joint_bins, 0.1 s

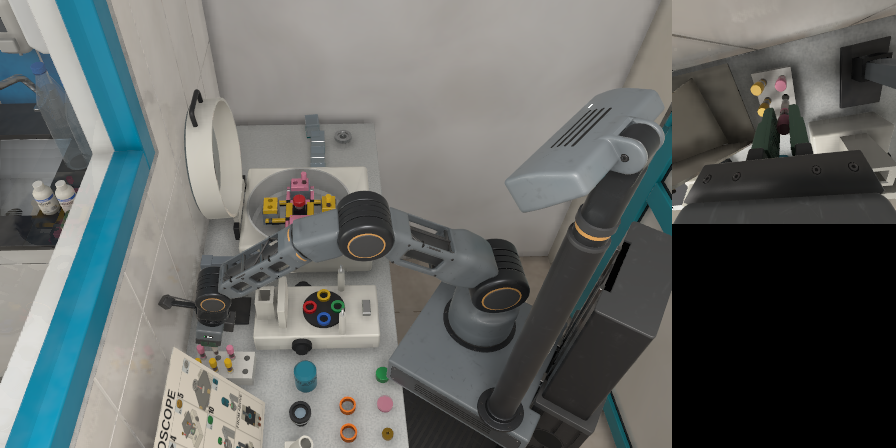R joints -37 51 75 -2 41 5, 540 356 132, 18 11 -98, 55 -83 1, 15. Torso joints 557. Base. Camera -54 728 1228, 38 -55 -75, -83 -56 0

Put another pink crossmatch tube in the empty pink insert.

129 118 130 128 136 127 31 128 128 128 128
